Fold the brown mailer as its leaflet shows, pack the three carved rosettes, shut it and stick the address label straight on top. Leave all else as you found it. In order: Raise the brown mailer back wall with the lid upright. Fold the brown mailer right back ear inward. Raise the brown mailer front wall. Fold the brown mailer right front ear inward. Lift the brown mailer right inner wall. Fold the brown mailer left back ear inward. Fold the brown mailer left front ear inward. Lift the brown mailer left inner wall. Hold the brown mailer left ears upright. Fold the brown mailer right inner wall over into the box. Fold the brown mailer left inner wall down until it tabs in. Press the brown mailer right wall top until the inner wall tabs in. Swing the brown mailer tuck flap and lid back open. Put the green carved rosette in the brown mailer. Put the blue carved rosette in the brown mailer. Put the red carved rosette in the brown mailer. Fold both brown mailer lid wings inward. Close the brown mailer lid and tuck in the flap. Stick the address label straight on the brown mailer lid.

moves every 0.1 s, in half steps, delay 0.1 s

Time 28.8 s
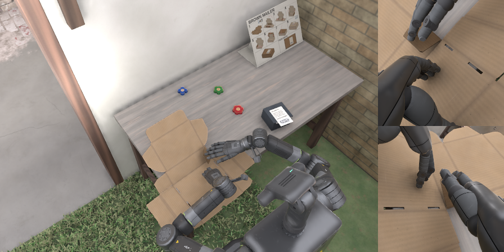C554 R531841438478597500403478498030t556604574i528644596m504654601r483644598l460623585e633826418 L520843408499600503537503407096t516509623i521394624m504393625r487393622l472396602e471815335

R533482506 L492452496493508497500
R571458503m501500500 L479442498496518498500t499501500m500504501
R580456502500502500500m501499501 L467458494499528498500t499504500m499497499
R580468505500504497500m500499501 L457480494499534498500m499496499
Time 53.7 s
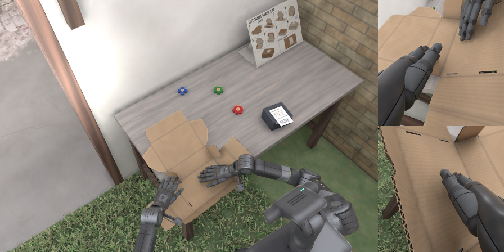C554 R526849410502600500401501515030t556604574i527643597m504654601r482645597l460623585e623825400 L466835380506598521471522407030t556396575i527357596m505347602r482355597l460377585e446785269

Rm501489510 L465490427496494501500
L477492450497496500500
L489498478497498500500
Rm501489511
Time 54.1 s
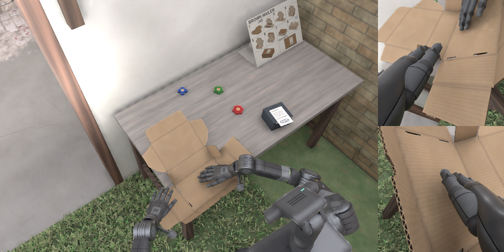C554 R526849410502600500401502515030t556604574i527643597m504653601r482645597l460623585e623825400 L460833367505598519475520405030t556396575i527357596m505347602r482355597l460377585e447778259

Rm502488511
Rm502488512 L501498502
hold
Rm502488512 Le502510499
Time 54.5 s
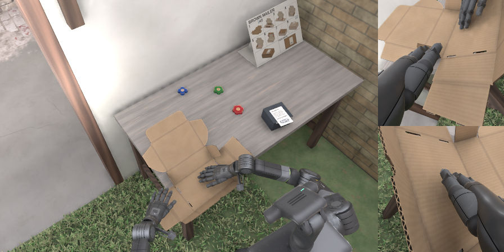C554 R526849410502600500401502515030t556604574i527643597m504653602r482645597l460623585e623825400 L460833367505598519475519405030t556396575i527357596m505347602r482355597l460377585e447778260

hold
Le503520498
Rm502488512 Le505526497
Le508534497
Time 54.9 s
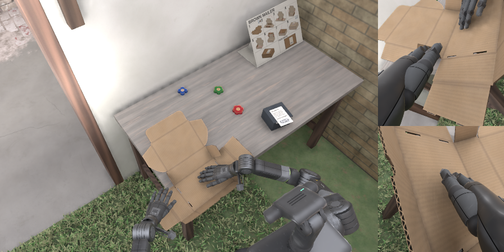C554 R526849410501600500401501515030t556604574i527643597m504653602r482645597l460623585e623825400 L460833367505598519475519405030t556396575i527357596m505347602r482355597l460377585e448782259

Le508534497
Le509538499
Rm501489511 Le512546499
Le514550500
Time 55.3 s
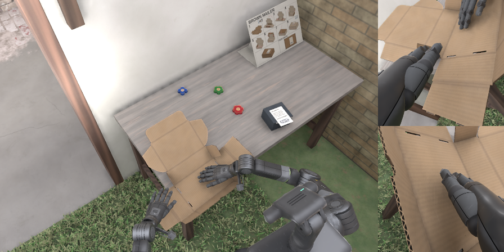C554 R526849410501600500401501515030t556604574i527643597m504653602r482645597l460623585e623825400 L460833367505598519475519405030t556396575i527357596m505347602r482355597l460377585e449787259

Le518556504
Le522564507
L501500502e526572513
Le529576516
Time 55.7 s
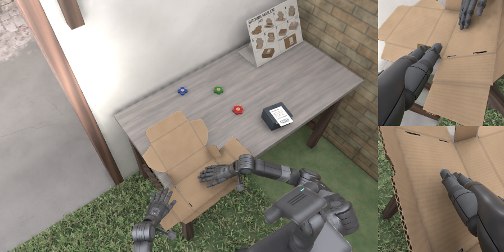C554 R526849410502600500401501515030t556604574i527643597m504653602r482645597l460623585e623825400 L460833367505598519475519405030t556396575i527357596m505347602r482355597l460377585e454802260

Le523556515
hold
hold
Rm502489511
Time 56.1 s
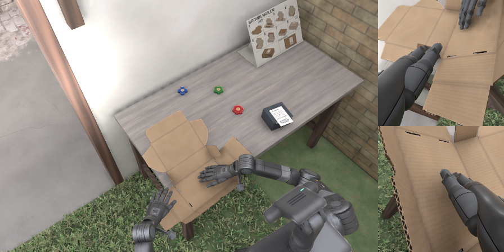C554 R526849410502600500401501515030t556604574i527643597m504653602r482645597l460623585e623825400 L460833367505598519475519405030t556396575i527357596m505347602r482355597l460377585e457809262

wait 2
L510494463498502501500
L521490426494502502500e509462427
L528488401492504503500e522462410
L529490403491504501500e538488419
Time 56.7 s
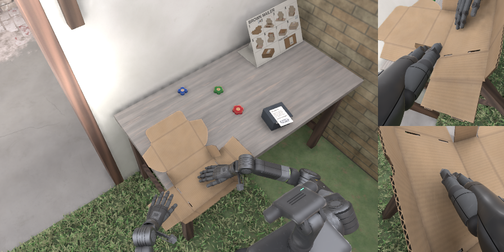C554 R526849410501600500401501515030t556604574i527643597m505653602r482645597l460623585e623825400 L462832358504599517474517405030t556396575i527357596m505347602r482355597l460377585e459804250

L530496405493506500500
L533502405493506500500
L537510407494506502500
L539518411496508501500
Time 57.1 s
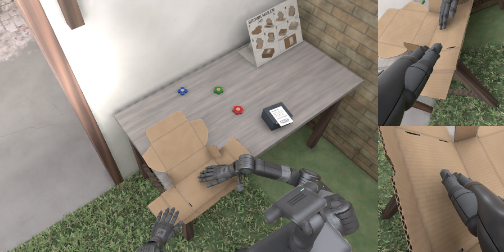C554 R526849410501600500401501515030t556604574i527643597m504653602r482645597l460623585e623825400 L468831339503599513470513405030t556396575i527357596m505347602r482355597l460377585e472809237

L547534422
L555550436502504499500
L562558466502502499500
Rm501488511 L563560499502502499500
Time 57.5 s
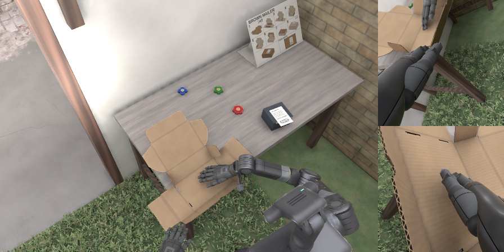C554 R526849410501600500401501515030t556604574i527643597m504653602r482645597l460623585e623825400 L478839324504599513467513407030t556396575i527357596m505347602r482355597l460377585e492815226

L558552540502500499500
L544538562
L506508560500498500500
L463478544500500500500
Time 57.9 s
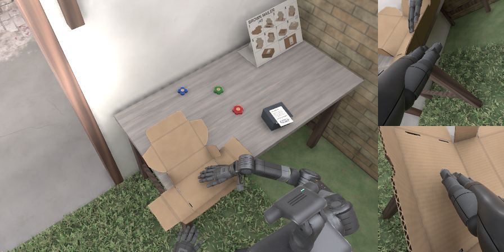C554 R526849410502600500401501515030t556604574i527643597m504653602r482645597l460623585e623825400 L488848332504599514467514407030t556396575i527357596m505347602r482355597l460377585e490820231

L444460542500506500500
L448458552502514499500
L464460563500520500500e412480573
L477462571500522500500r499499499
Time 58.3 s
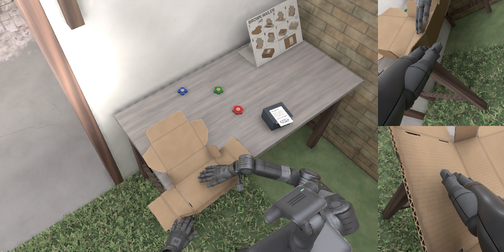C554 R526849410502600500401501515029t556604574i527643597m504653602r482645597l460623585e623825400 L479841341505599513461514409030t556396575i527357596m505347602r483356598l460377585e473817243

L496468574500522500500r499499499
L513476574502522499500
L536488570502524499500m499498498
Rm501489511 L553500560502524499500
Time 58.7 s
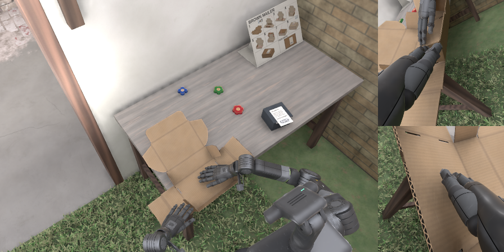C554 R526849410502600501401501515029t556604574i527643597m504653602r482645597l460623585e623825400 L479836355507599511448514416029t556396575i527357596m505348604r482355597l460377585e462815260

L565516540500522500500i500501501
Rm502489511 L560522519500514500500
Rm502490511 L513504501501500502500
L457482489503486500500i500501501e497486475
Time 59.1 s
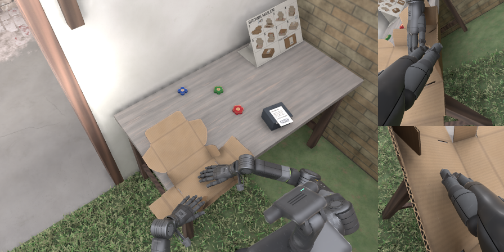C554 R526849410501600501401501515029t556604574i527643597m504653603r482645597l460623585e623825400 L490839362509599510437514423029t556396575i526358597m504346602r482355597l460377585e462819267

L435478468504474499500e502476437
Rm502490510 L448494448507468495500i501499500e523480408
Rm502491509 L468508432508466494500e549490389
L479516426511466495500i500499499e576508389
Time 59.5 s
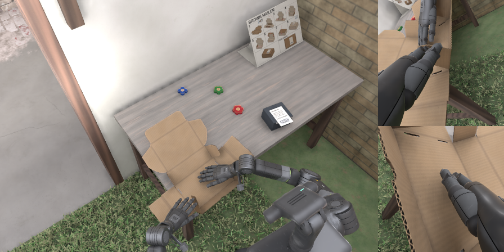C554 R526849410501600500401501515029t556604574i527643597m504653603r482645597l460623585e623825400 L479836355508598516452518414030t556396575i527357597m504346602r482355597l460377585e466815251

Rm502491509 L484520423511466495500e599522398
Rm502491509 L484520426509468496500
Rm502491509 L490514451506478498500
hold
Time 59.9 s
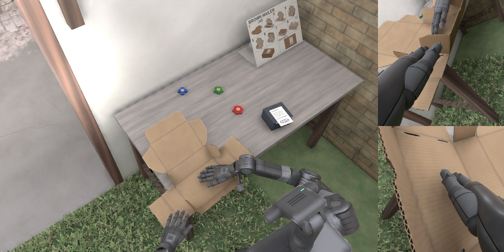C554 R526849410501600500401501515030t556604574i527643597m504654602r482645597l460623585e623825400 L476839340507597525473526407030t556396575i527357597m504346602r482355597l460377585e485819234

L500502500
Rm502490509
hold
Rm502490509
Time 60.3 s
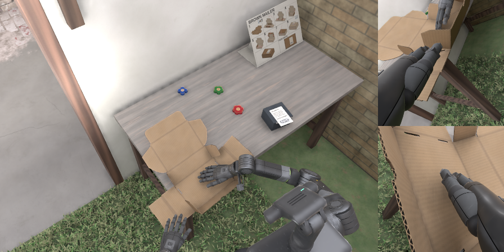C554 R526849410501600500401501515030t556604574i527643597m504653602r482645597l460623585e623825400 L476840339507596526475526407030t556396575i527356597m504346602r482355597l460377585e486819234

Rm502489510
Rm502490510
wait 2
L508518484504486499500
L517534468509474499500
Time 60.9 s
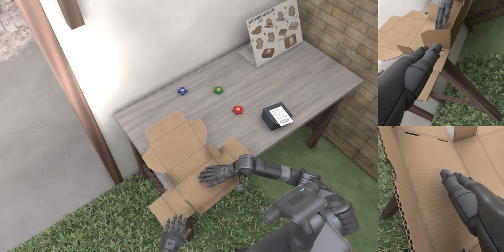C554 R526849410502600500401502515030t556604574i527643597m505653601r482645597l460623585e623825400 L476841338506596527477527406030t556396575i527356597m504346602r482355597l460377585e488820233

Rm502490511 L523544457513464498500
Rm502490511 L521542458514464500500
Rm502489511 L519554464514466500500
L516568474513472501500
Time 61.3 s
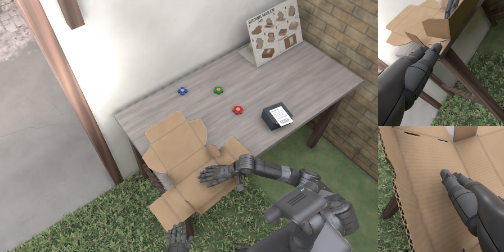C554 R526849410502600500401502515030t556604574i527643597m505654602r482645597l460623585e623825400 L480850330499593537501537407030t556396575i527356597m504346602r482355597l460377585e517823225

L509584491513482501500
L502592506514490500500e552518517
Rm501489511 L488580528513496501500
L475562547508498501500
